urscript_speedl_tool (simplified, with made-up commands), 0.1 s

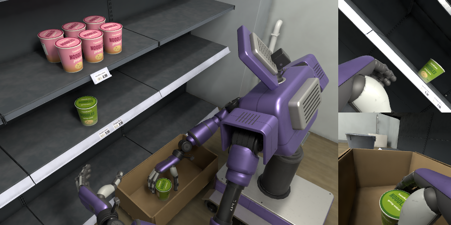R 12 1633 1169, -2 84 -54, -95 -18 -25, 140, tips 27 -1 217, 37 165 219, 7 165 219, -22 166 213, -49 168 186. L -297 1100 881, 16 12 98, 99 1 -16, 140, tips 26 1 217, 37 -165 220, 7 -165 219, -22 -166 213, -48 -165 188. Camera 1735, 2 63 78, 100 -3 0

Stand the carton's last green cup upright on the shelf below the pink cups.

right: speedl(in_tool([-0.006, 0.006, -0.002, 0.00, 0.00, 0.00]), a=5)
right: rq_move(43)
right: set_thumb([0.000, 0.000, 0.000])
right: set_index([0.000, 0.000, 0.000])
right: set_middle([0.000, 0.000, 0.000])
right: set_ring([0.000, 0.000, 0.000])
right: set_little([0.000, 0.000, 0.000])
left: speedl(in_tool([0.000, 0.000, 0.000, 0.00, 0.00, 0.00]), a=5)
left: rq_move(42)
left: set_thumb([0.000, 0.000, 0.000])
left: set_index([0.000, 0.000, 0.000])
left: set_middle([0.000, 0.000, 0.000])
left: set_ring([0.000, 0.000, 0.000])
left: set_little([0.000, 0.000, 0.000])
